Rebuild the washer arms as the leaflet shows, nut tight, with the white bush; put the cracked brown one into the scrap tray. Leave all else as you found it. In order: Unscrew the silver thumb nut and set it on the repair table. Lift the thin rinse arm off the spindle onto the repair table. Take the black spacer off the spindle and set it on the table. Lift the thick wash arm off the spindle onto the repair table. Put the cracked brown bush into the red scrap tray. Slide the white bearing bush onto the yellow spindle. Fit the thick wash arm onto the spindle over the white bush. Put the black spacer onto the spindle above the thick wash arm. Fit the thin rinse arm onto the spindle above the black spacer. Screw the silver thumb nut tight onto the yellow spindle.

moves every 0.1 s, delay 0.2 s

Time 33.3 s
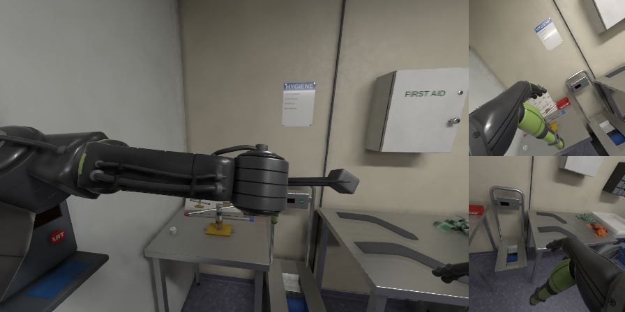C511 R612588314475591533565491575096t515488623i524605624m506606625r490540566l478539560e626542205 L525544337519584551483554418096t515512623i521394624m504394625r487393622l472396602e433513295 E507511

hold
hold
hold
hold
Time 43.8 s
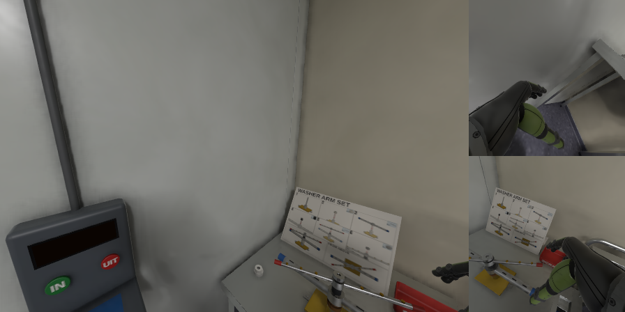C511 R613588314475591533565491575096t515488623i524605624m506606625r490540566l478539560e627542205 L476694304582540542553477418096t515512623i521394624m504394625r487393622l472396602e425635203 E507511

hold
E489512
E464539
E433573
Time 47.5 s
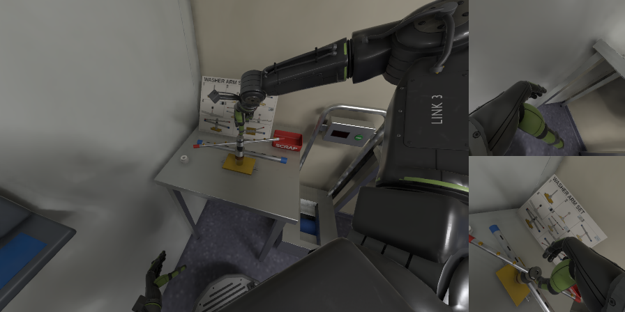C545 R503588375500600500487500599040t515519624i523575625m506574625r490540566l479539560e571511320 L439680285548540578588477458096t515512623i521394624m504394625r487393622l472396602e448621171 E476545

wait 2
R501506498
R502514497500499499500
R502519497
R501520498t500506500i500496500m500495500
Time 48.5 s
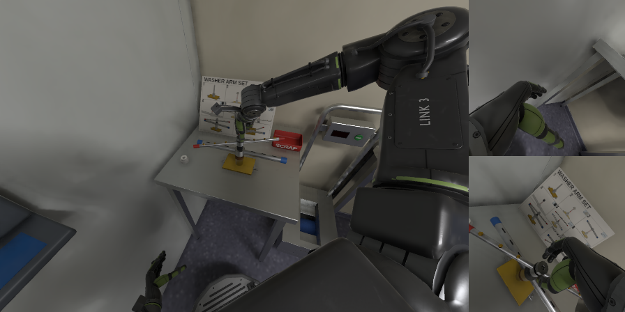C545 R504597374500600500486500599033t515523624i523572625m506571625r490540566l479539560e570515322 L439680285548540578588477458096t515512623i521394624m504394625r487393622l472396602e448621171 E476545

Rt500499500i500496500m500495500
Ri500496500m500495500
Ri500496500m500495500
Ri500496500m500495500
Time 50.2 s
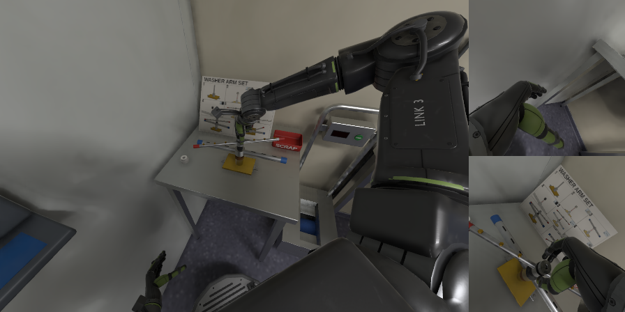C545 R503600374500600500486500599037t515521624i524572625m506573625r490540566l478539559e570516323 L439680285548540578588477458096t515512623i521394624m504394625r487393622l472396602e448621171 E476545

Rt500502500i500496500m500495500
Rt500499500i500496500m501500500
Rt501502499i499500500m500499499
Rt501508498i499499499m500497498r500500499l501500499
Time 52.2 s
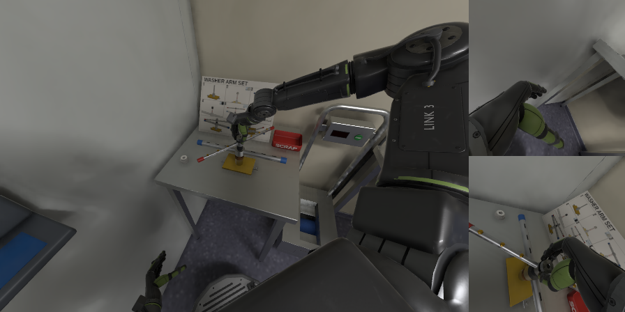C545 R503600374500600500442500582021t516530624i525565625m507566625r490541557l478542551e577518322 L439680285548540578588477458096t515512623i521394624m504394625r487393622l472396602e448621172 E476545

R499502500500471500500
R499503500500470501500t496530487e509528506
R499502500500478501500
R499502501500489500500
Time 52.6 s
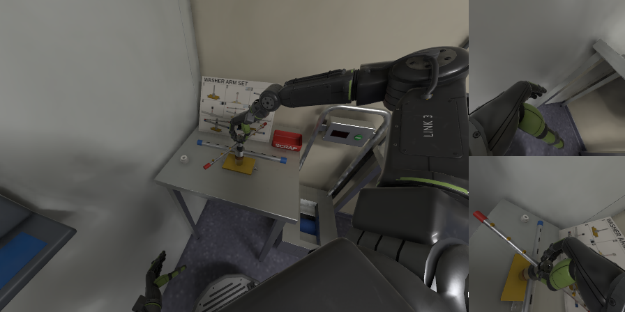C545 R503600374500600500414500551019t521530624i524563625m506565625r490543556l478542551e582525322 L439680285548540578588477458096t515512623i521394624m504394625r487393622l472396602e448621172 E476545

R499502501500497500500t493529488i498489496
R500502502
Rt492528488i498491497
Rt496525490i498492497m500485494
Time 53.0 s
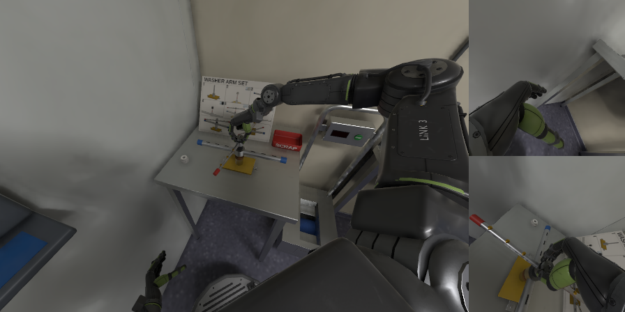C545 R503600374500600500408500539017t521531623i524561624m506565625r490543556l478542551e583530323 L439680285548540578588477458096t515512623i521394624m504394625r487393622l472396602e448621172 E476545

R498502502t496512497i499496499m500493498
R496502502t500499500i500501500m500501500e494496502
R492501504t500498500i500503500m500503500e489492503
R487501507t500497499i501505500m500505500e484494506
R492501516t499500499i500503500m500503500
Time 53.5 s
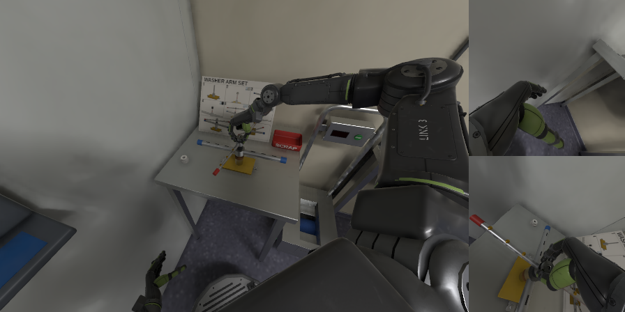C545 R502600374500600500408500539019t521529624i524561624m506565625r490543556l478542551e582529324 L438680285548540578588477458096t515512623i521394624m504394625r487393622l472396602e448621172 E476545

R503501528t498505499
R516500523t494511499e503507501
R526499507t492515499e516499492
R518501485t495508499i500501500r500499501l500499501e519493488
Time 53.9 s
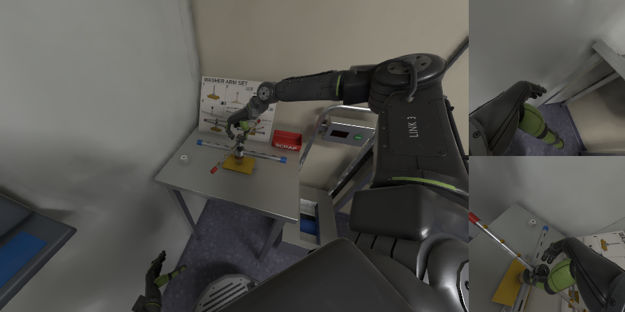C545 R501600380501600499408501538038t531514624i524565624m506569625r490543556l478542551e578529326 L439680285548539578588477458096t515512623i521394624m504394625r487393622l472396602e448621172 E476545

R500499470t496499500i500502501m500501500r500499502l500500503
R487498462t495497501i500503501r500498506l501498505
R481500453t497496501
R478501468i501493499r500499504
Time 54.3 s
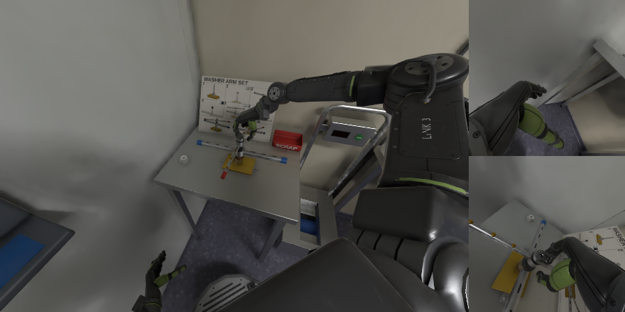C545 R508600377499600502408499540026t519528623i522569624m506569625r490542557l478541552e584527320 L438680284548540578588477458096t515512623i521394624m504394625r487393622l472396602e447621170 E476545

R473500494t500499500m501494499
R481501518t501501500r500500502l500500501
R499501531m500499500r500500502l500500502
R512500535t499500500i500501500r500500502
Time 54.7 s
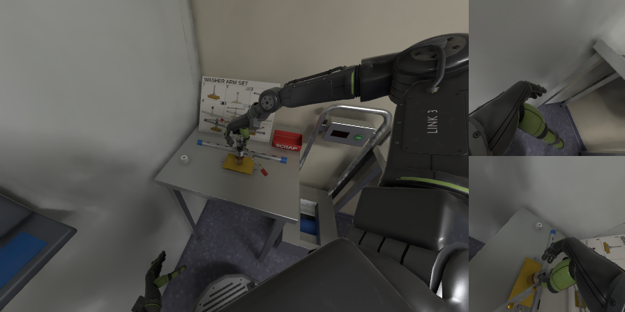C545 R498600367500600501408500538031t516524624i524569625m506570625r490541562l479540556e579521323 L439680285548539578588477458096t515512623i521394624m504394625r487393622l472396602e448621172 E476545

R516498535t496500500m500501500r500500502
R524498526l501500501
R532498512t476504501
R523502493t481508499m500498500r500500501l501499501
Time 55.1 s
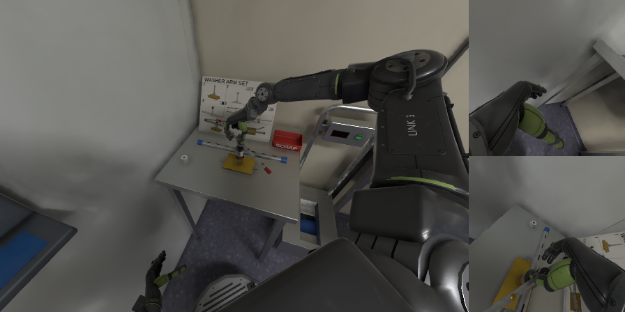C545 R500601378500600498408501539034t537520623i524569625m506569625r490540564l478540558e577528327 L439680286548539578588477458096t515512623i521394624m504394625r487393622l472396602e448621172 E476545

R501502473t497510498i499495500m500495499r500500499l500500499
R488500463t501501500i500500501m500500501r500500501l500500501
R482501456i501497500m500501500l500500501
R478501467
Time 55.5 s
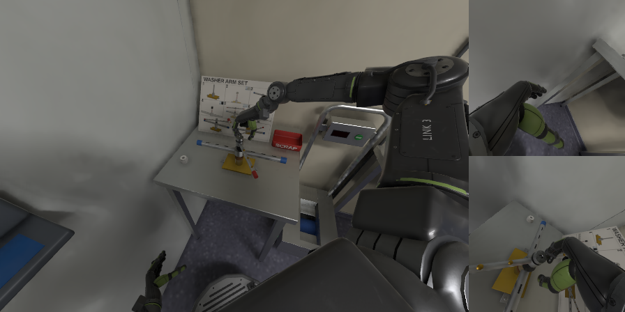C545 R507600376499600501408498539031t514525624i522572625m507569625r490540565l479539559e584528320 L438680284548540578588477458096t515512623i521394624m504394625r487393622l472396602e447621170 E476545

R472502487
R481499515t500499500
R499501530
R512500536
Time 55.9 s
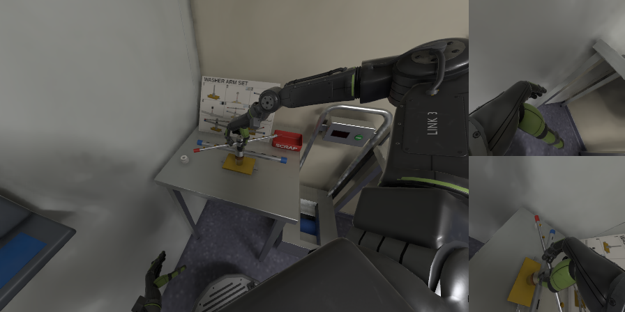C545 R498600367500600501408500539030t515525624i523569625m506570625r490540566l479539560e580523322 L439680285548539578588477458096t515512623i521394624m504394625r487393622l472396602e448621172 E476545

R516499536
R523500526t486505500
R531499511t477507500e520502491
R519501487t488509498e517488487
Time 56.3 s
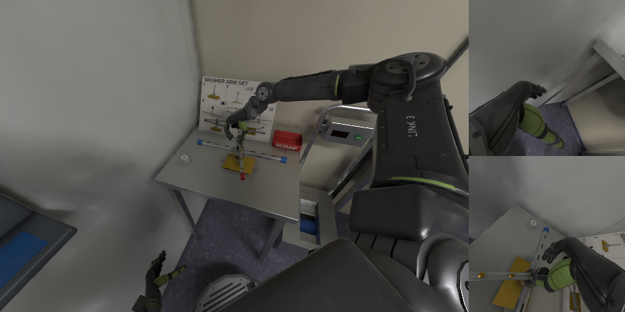C545 R500600379500600498408501538037t536518624i523569625m506570625r490540566l479539560e578529327 L439680286548539578588477458096t515512623i521394624m504394625r487393622l472396602e448621172 E476545

R501500471t498502499
R487498463t501499500m500500501
R482500457
R479501470t502499501i501493499
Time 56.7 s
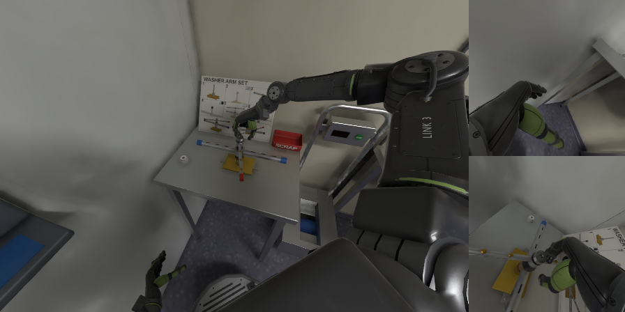C545 R507600376499600501408499539031t512525624i522573626m506569625r490540566l479539560e583526320 L438680284548540578588477458096t515512623i521394624m504394625r487393622l472396602e447621170 E476545

R473500494i501499500m500495499
R481499517
R499500530i500501500
R512500535
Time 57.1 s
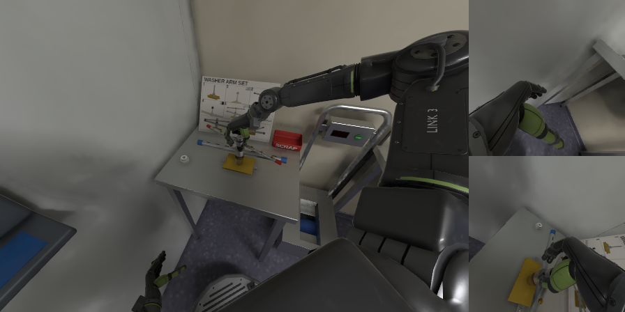C545 R498600367500600500408500538031t515524625i524569625m506570626r490540566l479539560e579521322 L439680285548539578588477458096t515512623i521394624m504394625r487393622l472396602e448621172 E476545

R517499536
R525499526m500501500
R533499512t478506499
R521502491t485510498
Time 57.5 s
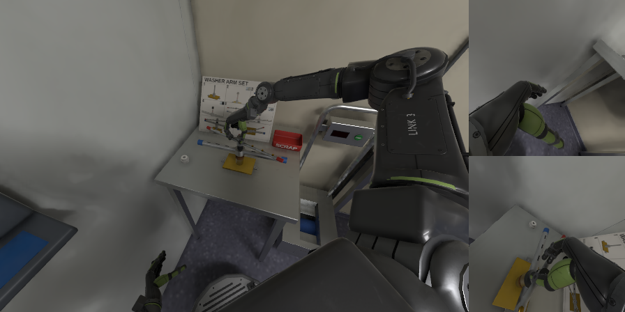C545 R500600379500600498408501538036t535518624i524570625m506569625r490540566l479539560e577527327 L439680286548539578588477458096t515512623i521394624m504394625r487393622l472396602e448621173 E476545

R500501472t497502499
R486497463e502482492
R481499455t502499501i501498500
R488500465i501492500
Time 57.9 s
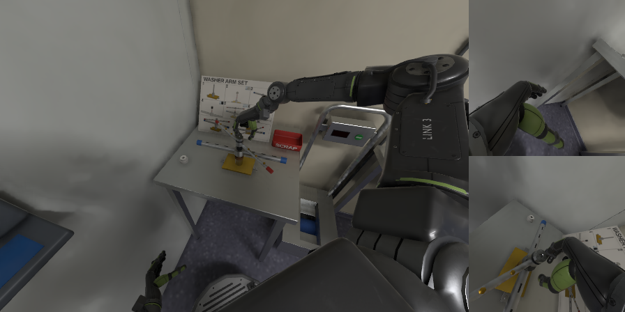C546 R507600376499600501408499539031t513525624i522572625m506570625r490540566l479539560e584527320 L438680284548540578588477458096t515512623i521394624m504394625r487393622l472396602e447621170 E476545

R497501483i500498500m501494499
R500500497m500498500
R500500501
Rm500501500
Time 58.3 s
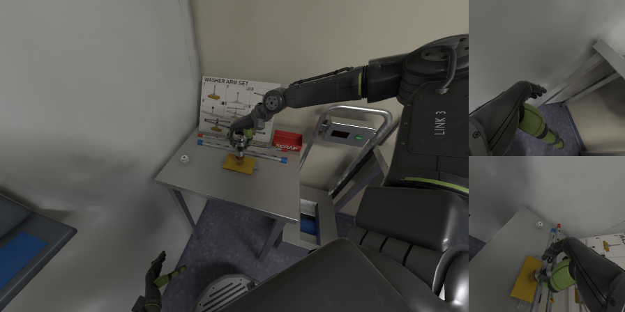C545 R503600365500600501408500538031t515524625i524569626m506570625r490540566l479539560e584521320 L439680285548539578588477458096t515512623i521394624m504394625r487393622l472396602e448621172 E476545

hold
hold
R498498499
hold
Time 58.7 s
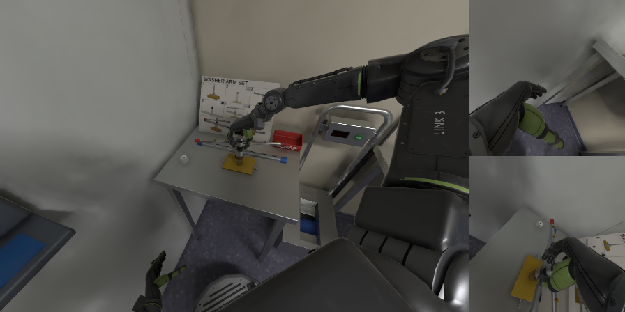C545 R503600365500600500408500538031t515524625i523569625m507570625r490540566l479539560e584521319 L439680285548540578588477458096t515512623i521394624m504394625r487393622l472396602e448621171 E476545

hold
R485499506
R474499513
R484499522
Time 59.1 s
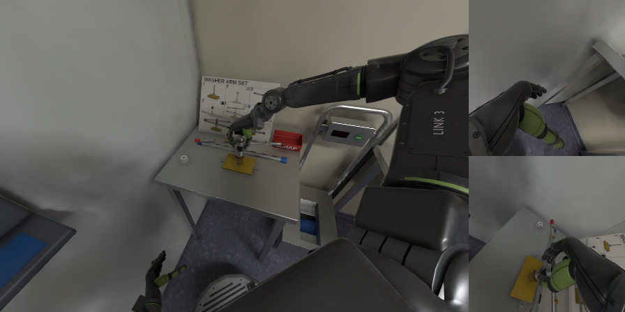C545 R503600365500600500408500538031t515524625i523569625m507570625r490540566l479539560e583521319 L439680285548540578588477458096t515512623i521394624m504394625r487393622l472396602e448621171 E476545

R503499530
R515499534
R520499534
R528500523t485501500
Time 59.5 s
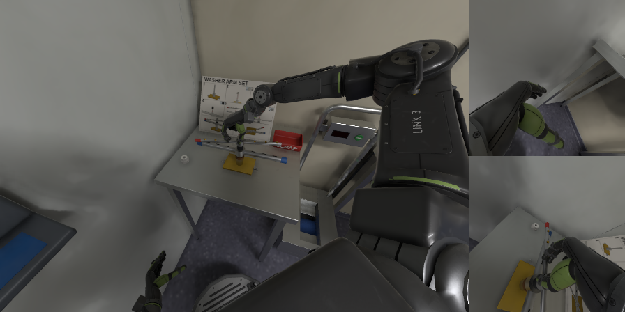C545 R497600373500600499408501538032t522523625i523569625m507570625r490540566l479539560e577525324 L439680285548540578588477458096t515512623i521394624m504394625r487393622l472396602e448621171 E476545

R535502508t474498501
R527503494t467494502
R506502480t469497500
R488501464t494500500
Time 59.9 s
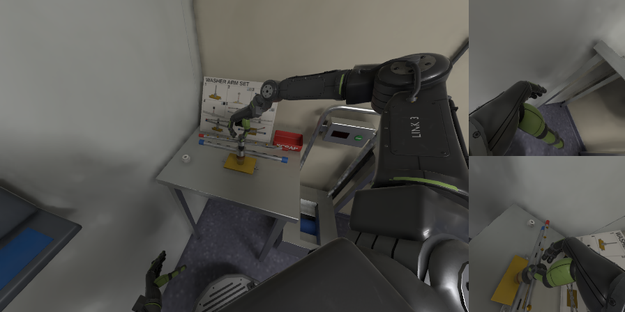C545 R506599380501600500408501539030t537525623i523569625m507570625r490540566l479539560e583529326 L440680286548539578587477457096t515512623i521394624m504394625r487393622l472396602e450621173 E476545

R480500459t503500500
R474499474t506501501i501493499
R473499498i500498500m500495500
R487500521t502500500m500498500
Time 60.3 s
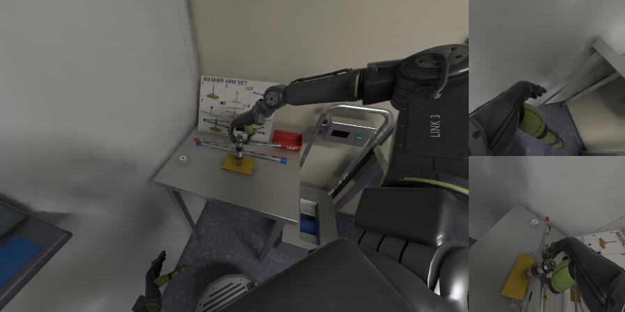C546 R503600368499600500408499539034t511523624i523571626m506574625r490540566l479539560e583523319 L438680284548540578588477458096t515512623i521394624m504394625r487393622l472396602e447621170 E476545

R505501532t501500500i500501500
R514500535m500501500
R518499534
R527499522t485502500
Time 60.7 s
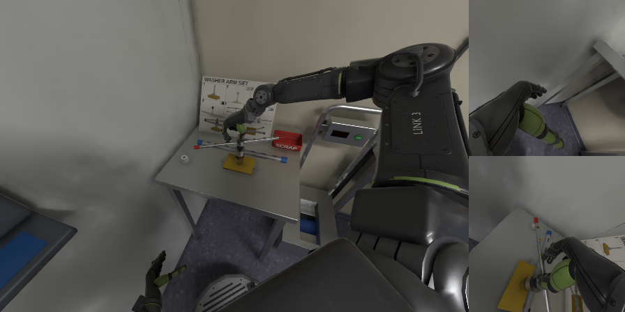C545 R498600374500600499408500538032t521523625i524569625m506569625r490540566l479539560e578526325 L439680285548540578588477458096t515512623i521394624m504394625r487393622l472396602e448621171 E476545

R533499509t474504501
R516500486t484509499
R496500469t496503500e509486490
R485498461
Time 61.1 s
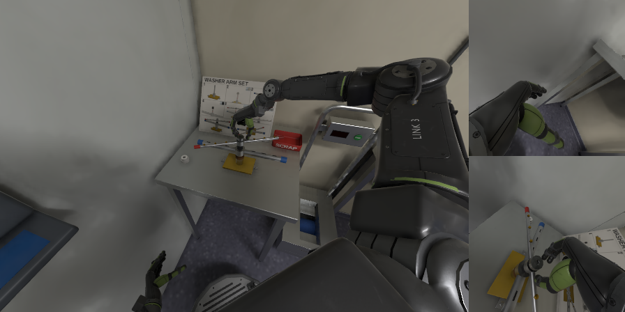C545 R507600381500600500408500539033t517522625i524570625m506570625r490540566l479539560e582530324 L439680285548539578588477458096t515512623i521394624m504394625r487393622l472396602e448621172 E476545

R481499458t503499500
R476499477i500496500m501496499
R474499503i500499500m500497499
R486500523m500499500
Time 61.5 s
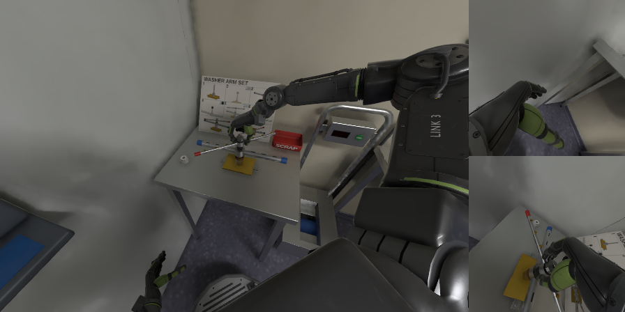C545 R503600367500600500408500539032t513525624i524571625m506573626r490540566l479539560e584523319 L439680284548540578588477458096t515512623i521394624m504394625r487393622l472396602e448621171 E476545

R504500532
R514500535
R518499534
R527499522t485502500
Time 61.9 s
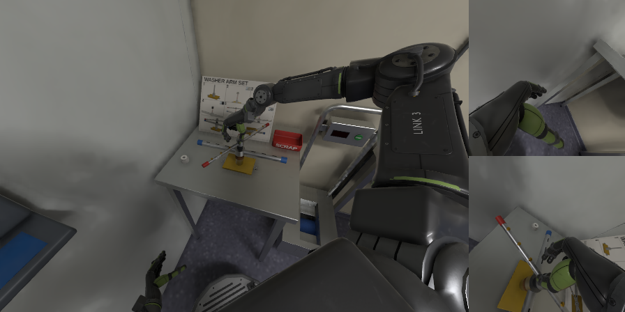C545 R498600374500600499408501538032t522523625i524570625m506570625r490540566l479539560e578526324 L439680285548540578588477458096t515512623i521394624m504394625r487393622l472396602e448621171 E476545

R533499509t474504501e521498489
R516501487t485509499e516489488
R496500469t496503500e508484490
R485497461t501500500
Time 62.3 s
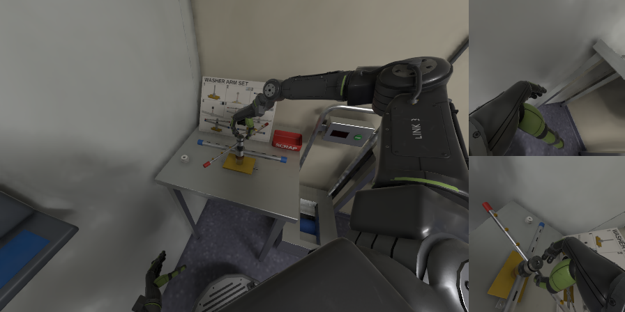C545 R507599381500600500408500539033t518522624i524570625m506570625r490540566l479539560e582529324 L439680285548540578588477458096t515512623i521394624m504394625r487393622l472396602e448621172 E476545

R481499459
R476499477i500496499
R474498502i500499500
R487500522
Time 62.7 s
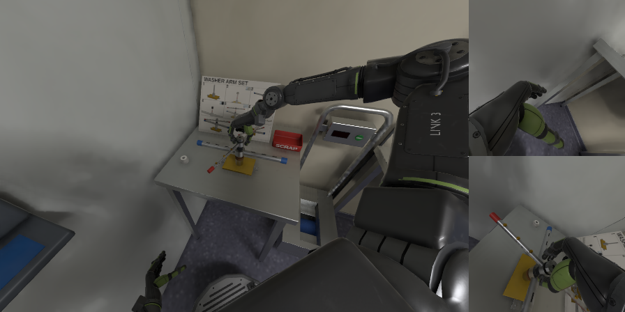C545 R503600367500600500408500539032t514524624i524570625m506572626r490540566l479539560e583522319 L439681284548540578588477458096t515512623i521394624m504394625r487393622l472396602e448621171 E476545

R504500532
R514500535
R518498534
R527499522t485502501
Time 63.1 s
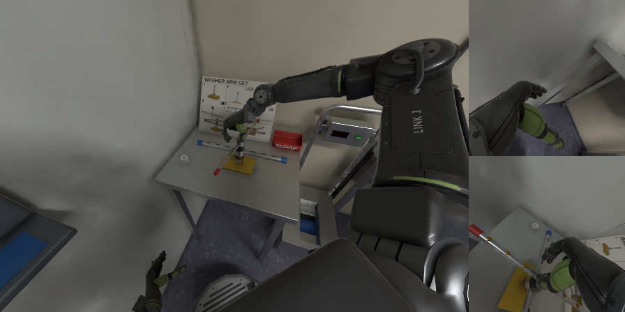C545 R498600373500600499408501538032t522523625i524569625m506570625r490540566l479539560e577524324 L439681285548540578588477458096t515512623i521394624m504394625r487393622l472396602e448621171 E476545

R533499509t475506501i500495500m500495500
R516501486t488502499
R496500472i500495500m500495500
R484497478i500499500m500494500
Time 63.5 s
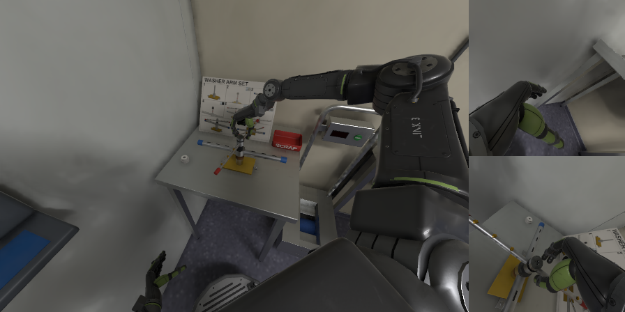C545 R507599381500600500408500539032t518522625i524569625m506569625r490540566l479539560e582529324 L439680285548539578588477458096t515512623i521394624m504394625r487393622l472396602e448621172 E476545

R482497485m500495500
R490497494m500497500
Rt501506500i500496499m500497498r500500499l500500499
Rt501512498i499494498m500495497r500500497l500500498
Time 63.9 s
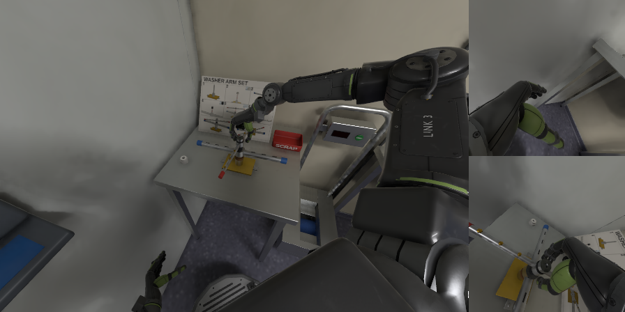C545 R503599374500600500408500539032t514519624i524567626m506564626r490540566l479539560e582525321 L439681284548540578588477458096t515512623i521394624m504394625r487393622l472396602e448621170 E476545

Rt502518497i499492498m499492496l501500497
Rt501515497i499493498m499491496r500500497
R499498499t500512498r500500497l501501497
R499496499m500490497
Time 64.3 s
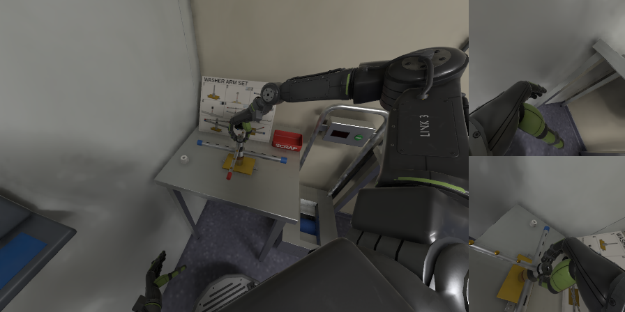C545 R503599374500600500408500538023t515525624i523562625m506563626r490540564l478539558e581526322 L439680285548540578588477458096t515512623i521394624m504394625r487393622l472396602e448621171 E476545

R500495499r500500497l500500498
R500495499t501513497r500500497l500500498
R500494499t501515496i499494498m499489495l500500498
R500490499r500501497l500501498
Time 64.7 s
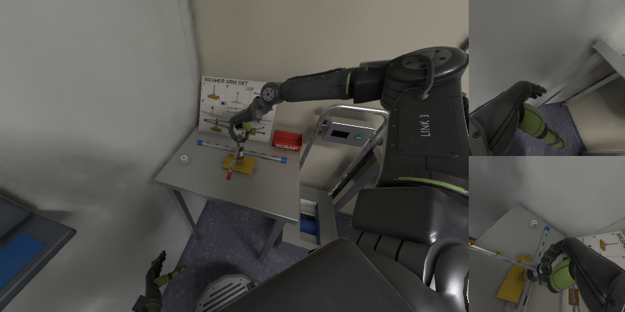C545 R503599374500600500408500538023t515525624i523562625m506563626r490540561l479540555e581526322 L439680285548540578588477458096t515512623i521394624m504394625r487393622l472396602e448621171 E476545

R500486497l500501498
R503484490501501500500
R508490480501502500500
R515506466500504500500i500494499r500501499l500501499e517488483
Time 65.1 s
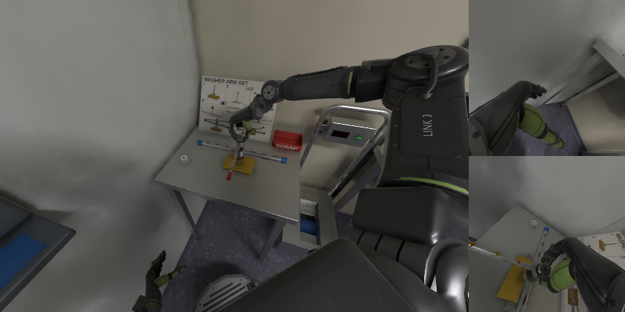C545 R503597373500600500408500538022t516525624i523562625m506563626r490541558l478541552e582525321 L439680285548540578588477458096t515512623i521394624m504394625r487393622l472396602e448621171 E476545

R519521454498505499500t500504499m501483494
R522533448497506497500t500502500r500501499
R515524470t500502500i500498500m500483495r499501499
R504508491t500503500i500497500m500494499
